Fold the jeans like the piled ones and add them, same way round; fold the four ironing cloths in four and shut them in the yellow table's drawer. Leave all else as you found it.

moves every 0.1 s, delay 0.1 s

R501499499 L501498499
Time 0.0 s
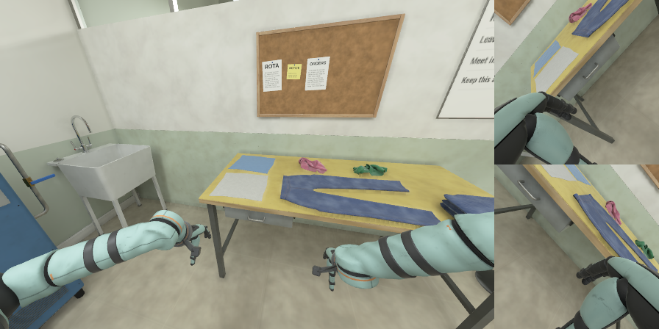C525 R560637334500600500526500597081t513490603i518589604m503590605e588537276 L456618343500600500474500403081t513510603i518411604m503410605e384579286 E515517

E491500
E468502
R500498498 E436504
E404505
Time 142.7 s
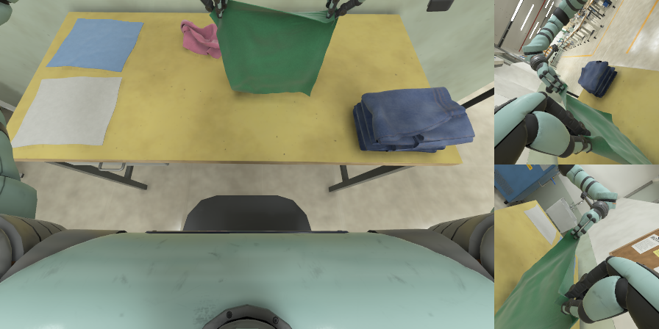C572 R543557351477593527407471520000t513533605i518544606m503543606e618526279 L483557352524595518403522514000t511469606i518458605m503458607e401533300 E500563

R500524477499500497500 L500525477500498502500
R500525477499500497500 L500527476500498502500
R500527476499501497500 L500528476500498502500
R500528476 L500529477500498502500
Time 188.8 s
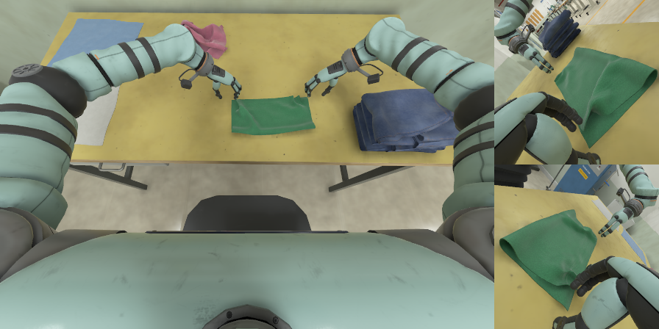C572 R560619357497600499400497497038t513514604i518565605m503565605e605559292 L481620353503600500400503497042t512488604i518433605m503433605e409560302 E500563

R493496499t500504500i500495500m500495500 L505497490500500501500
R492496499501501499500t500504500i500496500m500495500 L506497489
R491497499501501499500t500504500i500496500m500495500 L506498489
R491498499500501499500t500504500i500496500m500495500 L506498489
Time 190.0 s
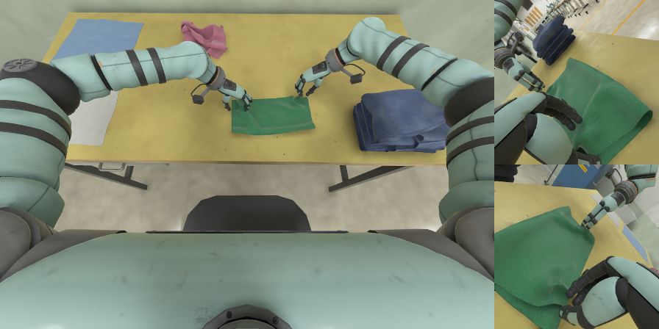C572 R549620357500600500400500500008t513528605i518549605m503548605e601559295 L490621341502600500400502496045t512489604i518432605m503432605e408558302 E500563

R494502499t501513495i500492497m500495498 L504503494
Rt500503499i500498500m500499500
Rt500509497i500494498m500498499
R499498498t500507497i499495498m500499499
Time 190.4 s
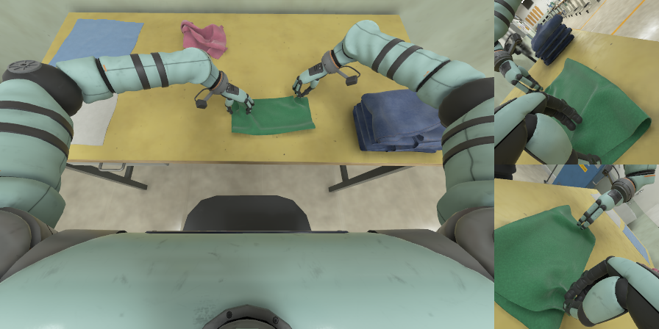C572 R547622357500600500400500500000t513535603i518545604m503545604e600560296 L491623340502600500400502496045t512489604i518432605m503432605e409559302 E500563

Rt499496502i500502501m500502501
hold
hold
L500499499
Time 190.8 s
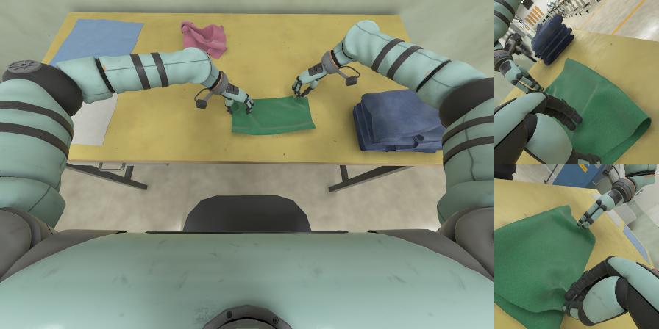C572 R547622357500600500400500500002t512533604i518547605m503547605e600560296 L491623340502600500400502496045t512489604i518432605m503432605e409559302 E500563

Ri500501500
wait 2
R500503499 L499502499
R501508499 L499506499
R501510499 L499508499
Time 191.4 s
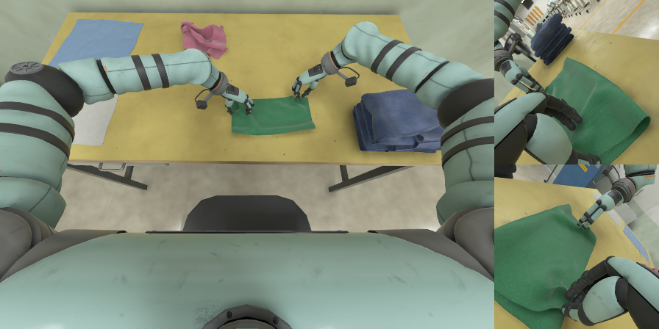C572 R547623357500600500400500500004t512531605i518548605m503547605e600560296 L491624340502600500400502496045t512489604i518432605m503432605e409559302 E500563

R500509499 L499507499
R500505499
hold
hold
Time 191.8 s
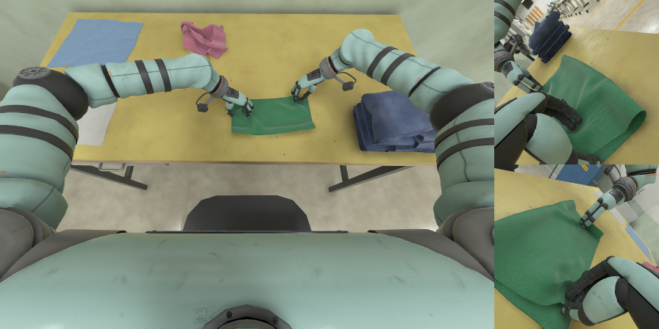C572 R548627357500600500400500500004t512531605i518548605m503547605e599563296 L491627340502600500400502496045t512489604i518432605m503432605e409562301 E500563

hold
L499499499
R499500499 L499501499
R499501499 L500502499
R500501498 L500503499
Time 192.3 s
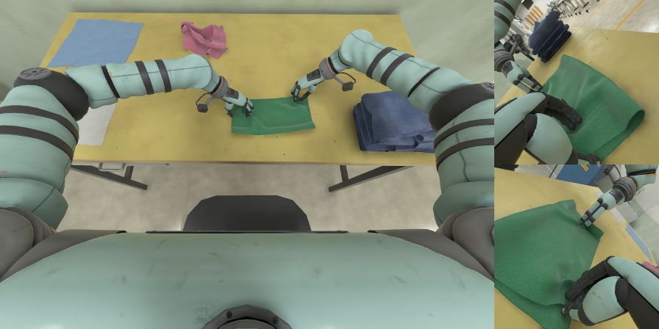C572 R548627357500600500400500500004t512531605i518548605m503547605e599563296 L491627340502600500400502496045t512489604i518432605m503431605e409562301 E500563

R500501498 L500503498
hold
L499502499
L499501499t501500500
Rm500501500
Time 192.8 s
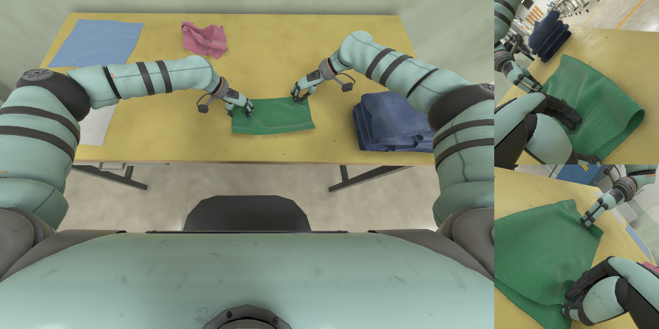C572 R548627358500600500400500500004t512531605i518547605m503547605e598564296 L491628340502600501400502495045t512490604i518432605m503432605e410562302 E500563

Lt501501500
Rt501500500 L500500499m501499501
R500500499m500501501 Lt502501500
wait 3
R502500499i500500501 Lt500500501
R505499499 Lm500498501
R507500499
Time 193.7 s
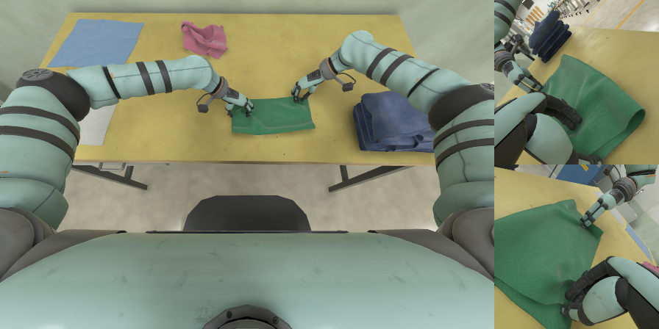C572 R548627357500600500400500500004t513531605i518548606m503548605e599564296 L491628340503600501400503495046t513490605i518432605m504432605e410562302 E500563

R508500500m500501500
R509500500i500499499
R508500499
R508499499 Lt500501499
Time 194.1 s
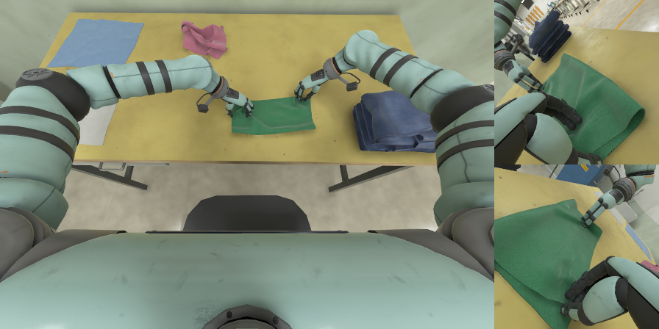C572 R552627358500600500400500500005t513531605i518549606m503549605e599564295 L491628340502600501400503495046t513490605i518432605m504431606e410562302 E500563

R508499500
R505500500m500499500 Lt499500499
Ri500499499 Lt499500500
Ri500498499
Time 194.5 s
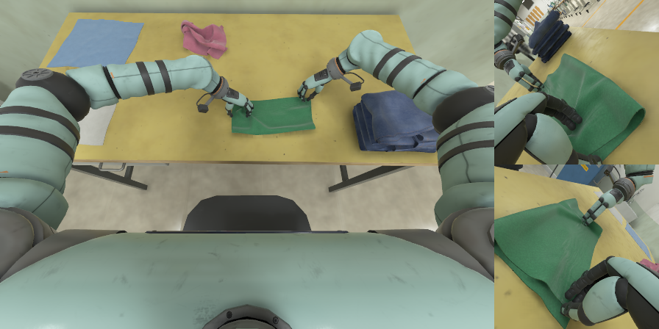C572 R554627358500600500400500500005t513531605i518548605m503548605e600564295 L491628340503600501400503495046t513490604i518432605m504431605e410562302 E500563

Rm500499500 Lm500499500
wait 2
R500499499 Lt500495500i500505500m500504500
Ri500499500 L501501499m500505500
L502501499
L502501499t500495500i500504500m500505500
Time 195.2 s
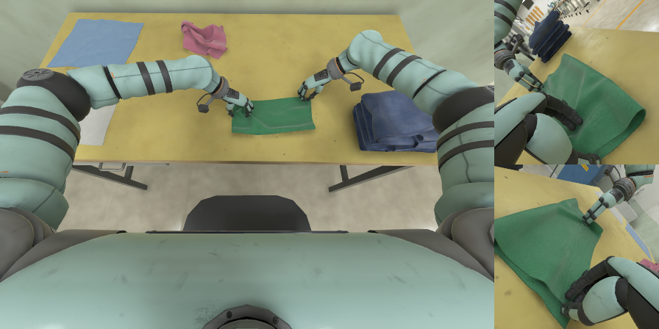C572 R554627358500600500400500500004t513531605i518548605m503548605e600564295 L492628340503600501400503496040t512488605i518436605m504433605e410562302 E500563

L502500499i500504500m500505500
L502501499t500496500i500504500m500505500
L503501499t500496500i500504500m500505500
L503501499t500495500i500504500m500505500
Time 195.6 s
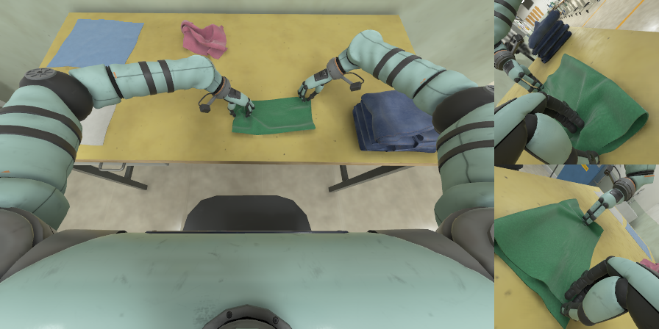C572 R554627358500600500400500500004t513531605i518547605m503548605e600564295 L493628340503600501400503496033t512485605i518440605m504437605e411562302 E500563

L502501499i500504500m500505500
L502501499t500495499i500504500m500504500
L502501499t500494499i500504500m500505500
L502501499t500495500i500504500
